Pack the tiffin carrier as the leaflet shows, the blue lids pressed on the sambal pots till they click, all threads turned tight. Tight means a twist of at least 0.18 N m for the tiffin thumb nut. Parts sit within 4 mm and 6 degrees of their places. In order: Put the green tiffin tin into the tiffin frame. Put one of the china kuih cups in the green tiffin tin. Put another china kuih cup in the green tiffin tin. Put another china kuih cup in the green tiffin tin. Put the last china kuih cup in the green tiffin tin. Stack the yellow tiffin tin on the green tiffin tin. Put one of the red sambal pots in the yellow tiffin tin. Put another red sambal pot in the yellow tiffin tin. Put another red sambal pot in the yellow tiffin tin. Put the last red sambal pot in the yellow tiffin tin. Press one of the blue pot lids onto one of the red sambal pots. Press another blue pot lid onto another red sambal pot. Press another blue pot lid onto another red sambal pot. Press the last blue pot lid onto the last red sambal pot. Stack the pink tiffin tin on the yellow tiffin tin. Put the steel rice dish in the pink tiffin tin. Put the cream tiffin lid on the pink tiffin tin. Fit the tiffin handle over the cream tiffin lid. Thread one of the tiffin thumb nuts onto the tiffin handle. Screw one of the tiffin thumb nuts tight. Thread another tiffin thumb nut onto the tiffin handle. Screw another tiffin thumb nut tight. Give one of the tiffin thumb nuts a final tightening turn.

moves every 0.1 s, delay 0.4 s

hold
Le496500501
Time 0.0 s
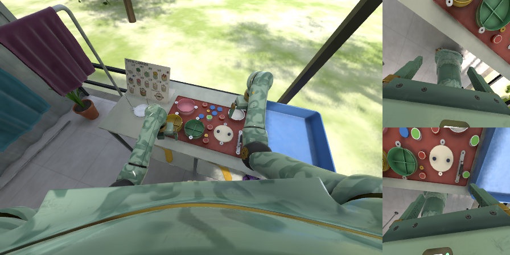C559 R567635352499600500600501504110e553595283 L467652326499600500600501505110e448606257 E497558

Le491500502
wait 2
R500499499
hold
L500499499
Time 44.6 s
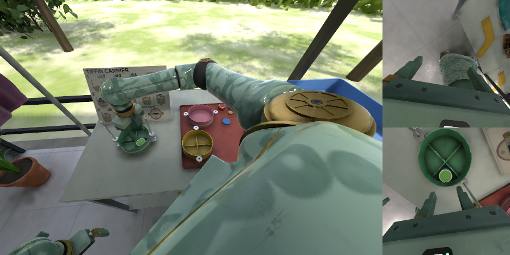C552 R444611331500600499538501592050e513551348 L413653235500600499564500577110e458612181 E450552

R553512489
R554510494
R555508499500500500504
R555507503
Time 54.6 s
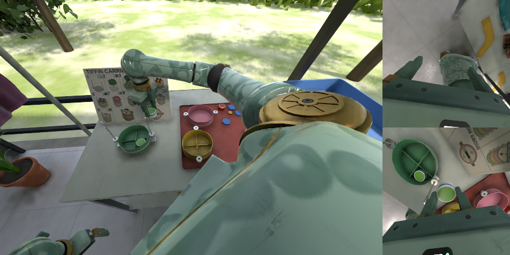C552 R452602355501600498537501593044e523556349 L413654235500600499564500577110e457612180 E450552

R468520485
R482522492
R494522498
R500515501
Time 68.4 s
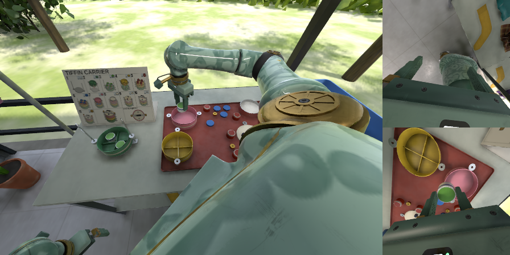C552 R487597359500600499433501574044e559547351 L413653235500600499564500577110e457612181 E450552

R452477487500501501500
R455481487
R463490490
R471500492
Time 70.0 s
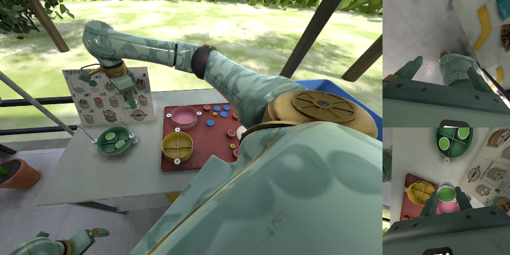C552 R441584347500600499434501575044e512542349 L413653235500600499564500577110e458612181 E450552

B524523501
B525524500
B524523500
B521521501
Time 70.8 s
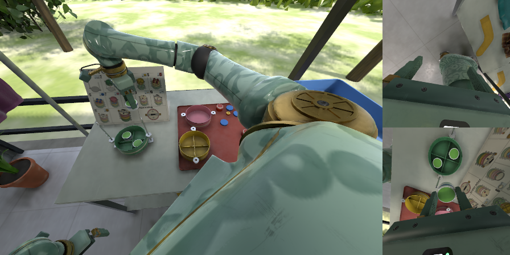C552 R441584347500600499434501575044e513542349 L413654235500600499564500577110e458612180 E450552

hold
hold
hold
hold
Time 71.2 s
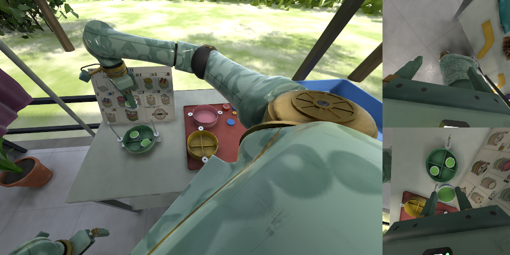C552 R441584347500600499434501575044e513542349 L413654235501600499564500577110e458612180 E450552

hold
hold
R502504499
R503509499
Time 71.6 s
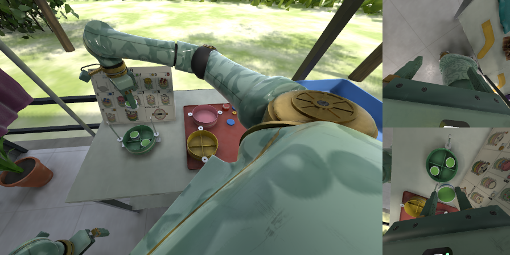C552 R441584347500600499434501575044e512542349 L413653235500600499564500577110e458612180 E450552

R503514499
R502518500
R500524500
R500531500
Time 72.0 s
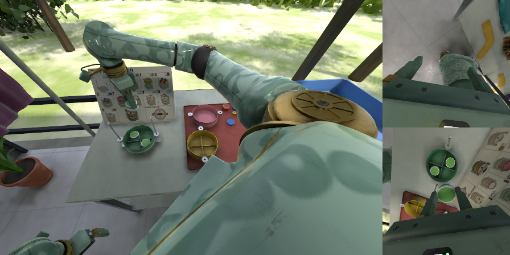C552 R441584347500600499434501575044e513542349 L413653235500600499564500577110e458612181 E450552

R500537499
R500541499
R500542500
R500543500
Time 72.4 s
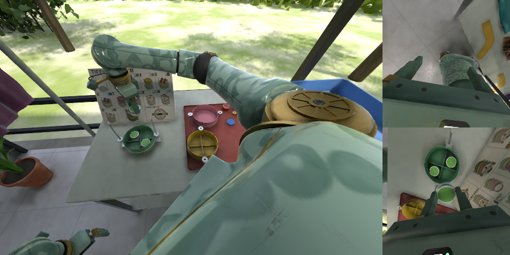C552 R442592347500600499434501575044e514547349 L413653235500600499564500577110e458612181 E450552

R500542500
R501541500
R501537500
R500532499
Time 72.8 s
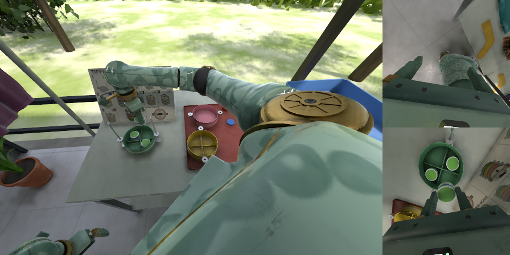C552 R442609347500600499434501575044e514557346 L413653235500600499564500577110e458612181 E450552

R500524499
R500517500
R500509500500499500500
R500502500500499500510
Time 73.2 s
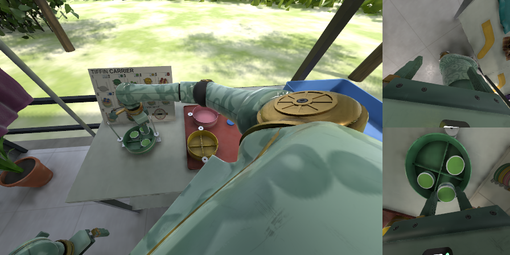C552 R442627347500600499434501575044e514566342 L413653235500600499564500577110e458612181 E450552

R500500500500500500506
hold
hold
hold
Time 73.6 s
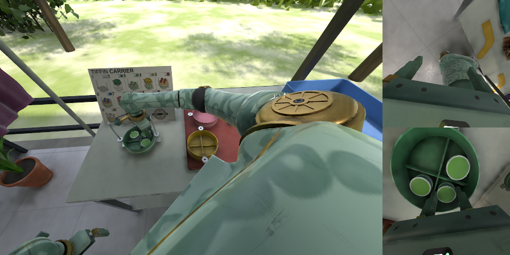C552 R442635347500600499433501575044e513570340 L413653235500600499564500577110e457612181 E450552

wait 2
R501486500
R501472500
R501460500
R504454502
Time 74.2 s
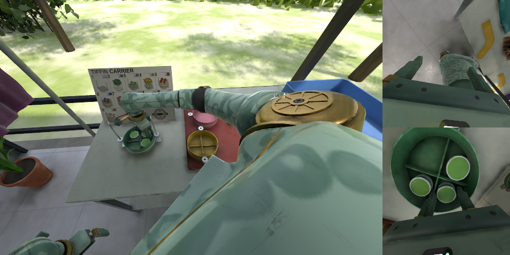C552 R442635347500600499433501575050e513570340 L413653235500600499564500577110e458612181 E450552

R512455509500500500500
R521461518
R530469526
R536476532
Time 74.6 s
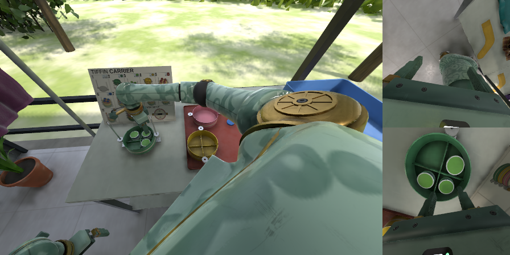C552 R442623347500600499433501575050e514566343 L413653235500600499564500577110e458612181 E450552

R539484533
R542488533
R544492529
R547494526500500499504
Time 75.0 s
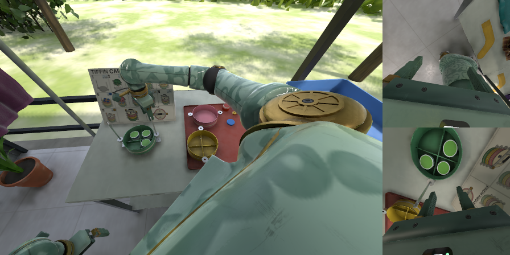C552 R452607356500600499433500575050e523557349 L413654235500600499564500577110e458612181 E450552

R549496524
R549498522
R550499520
R551499518
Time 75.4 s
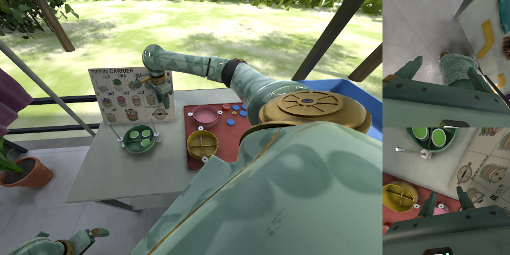C552 R470603369500600499433500574050e538553352 L413654235500600499564500577110e458612181 E450552

R551500517
R551501516
R551501515
R552501515
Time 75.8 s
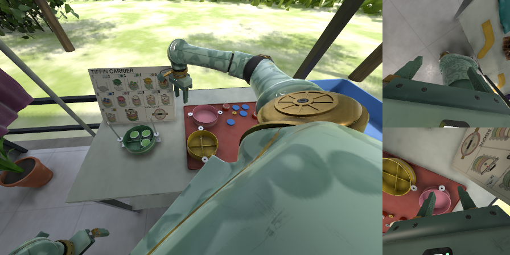C552 R492602379500600499433501574054e556549351 L413653235500600499564500577110e458612181 E450552

R552502514
R553503514
R553503514
R553503514
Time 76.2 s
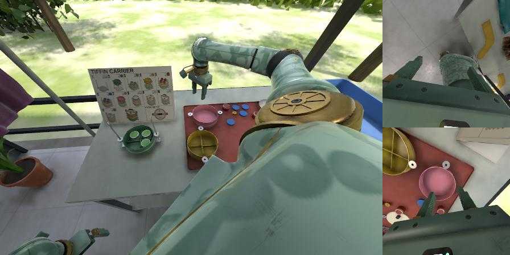C552 R513602386500600499433501574054e573544347 L413653235500600499564500577110e457612181 E450552

R553504513
R552506513
R552508513
R551510513
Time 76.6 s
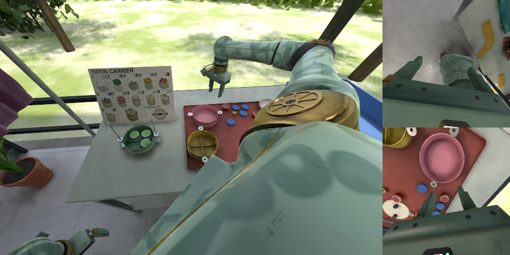C552 R536604392500600499433500575054e584536341 L413653235500600499564500577110e457612181 E450552

R548514512
R545519511501500499500
R538525509
R531528507
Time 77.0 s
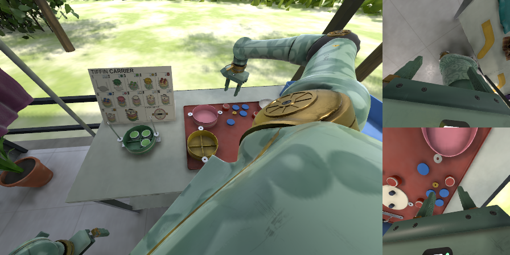C552 R558607398499600499434500575054e590531337 L413653235500600499564500577110e457612181 E450552

R519527504
R508522502
R502513500
hold
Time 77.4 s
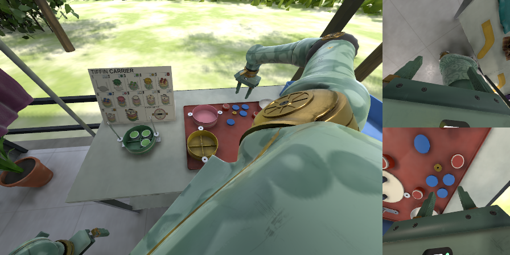C552 R576616402500600500434500575054e590532337 L413653235500600499564500577110e457612181 E450552

hold
hold
hold
hold
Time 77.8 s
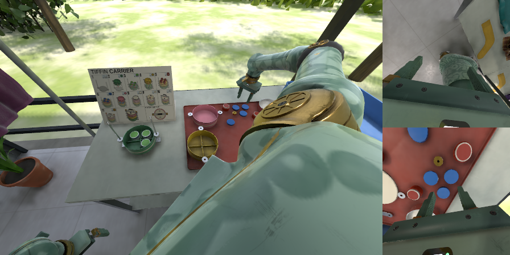C552 R580624403500600500434500575054e588536339 L413653235500600499564500577110e457612180 E450552

R499499500
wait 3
B499499500
B496496500
B493492500
B489489501
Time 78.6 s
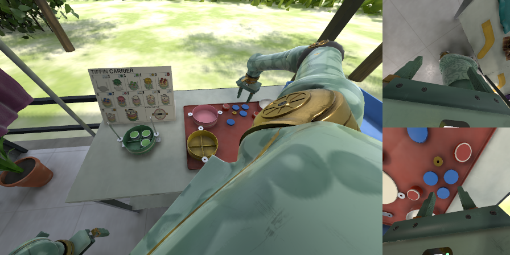C552 R580624403500600500434500575054e588536339 L413653235500600499564500577110e457612181 E450552

B485485501
B481481501
B478478501
B475475501
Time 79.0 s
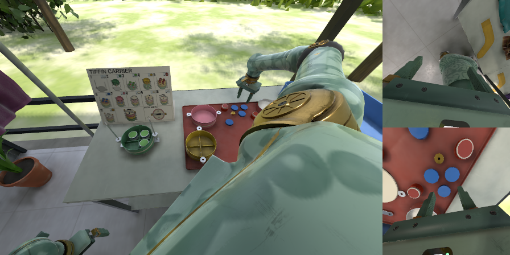C552 R580624403500600500434500575054e587536339 L413654235500600499564500577110e457612181 E450552

B473472501
B471471501
B470470501
B470469501
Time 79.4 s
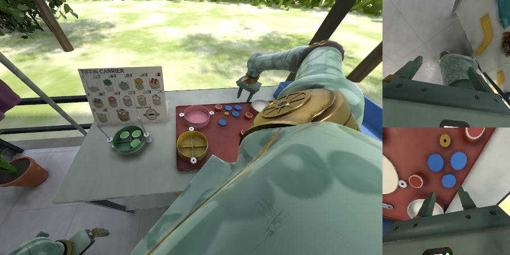C552 R580624403500600500434500575054e586536338 L413654235500600499564500577110e456612180 E450552

B470469501
B470469502
B470470502
B471471501
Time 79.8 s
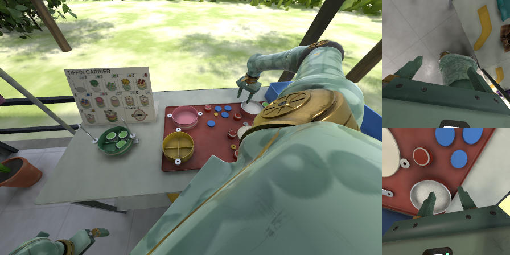C552 R580624403500600500434500575054e585536338 L413653235500600499564500577110e455612180 E450552

B474474501
B477476501
B479479501
B482482500
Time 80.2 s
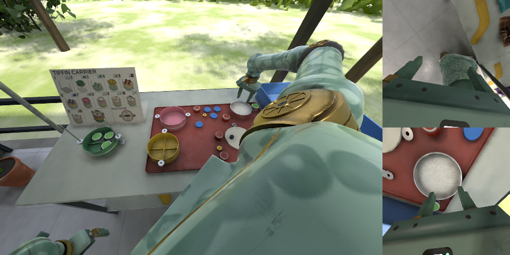C552 R580624403500600500434500575054e585536338 L413653235500600499564500577110e455612180 E450552

B486485501
B490489501
B493493500
hold
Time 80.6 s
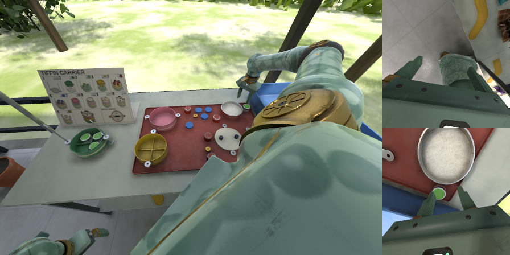C552 R580624403500600500434500575054e586536338 L413653235500600499564500577110e456612180 E450552

hold
hold
hold
hold
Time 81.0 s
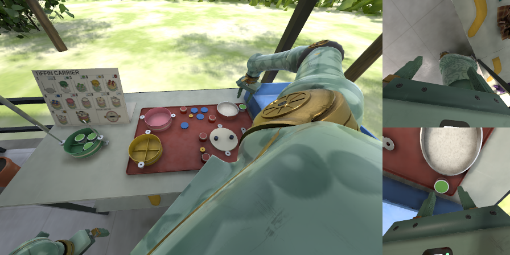C552 R580624403500600500434500575054e587536338 L413653235500600499564500577110e457612180 E450552

hold
hold
hold
R503509497
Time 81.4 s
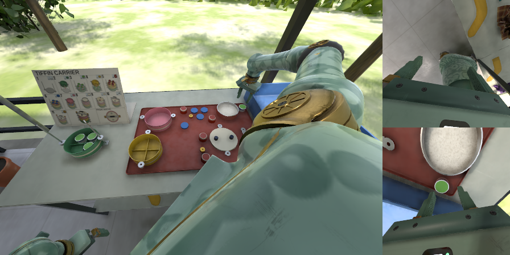C552 R580624403500600500434500575054e588536339 L413653235500600499564500577110e457612180 E450552

R505519495
R506524494500501500500
R506522495
R503519496
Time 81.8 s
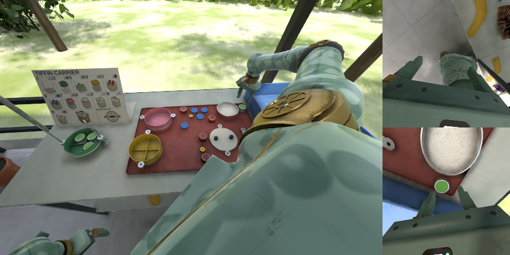C552 R580624403500600500434500575054e588536339 L413653235500600499564500577110e458612181 E450552

R501515498
R500508500
R500503500
hold
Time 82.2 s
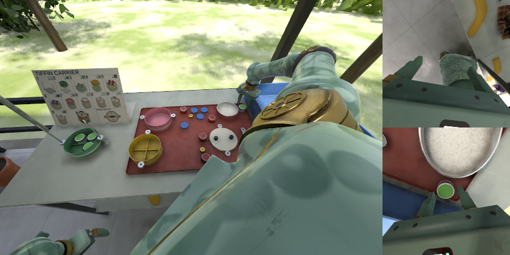C552 R582634401500600500434500575054e586540339 L413653235500600499564500577110e457612181 E450552

R500499500500500500486
R500499500
hold
hold
